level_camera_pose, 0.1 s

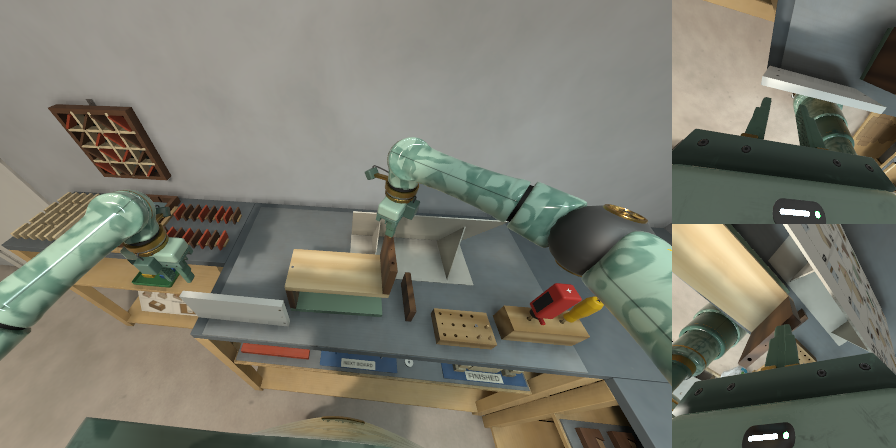R 140 453 418, 0 100 1, 57 -1 82, 0. L -373 498 313, 0 100 1, 100 0 -8, 36. Base. Head 5 46. Camera 735, 0 72 70, 100 0 0
R535613354500600501557499582000 L407624328500600501600500492036 B500500500 E500500

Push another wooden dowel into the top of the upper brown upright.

R535615354500600501557499582000 L407624329500600501600500492036
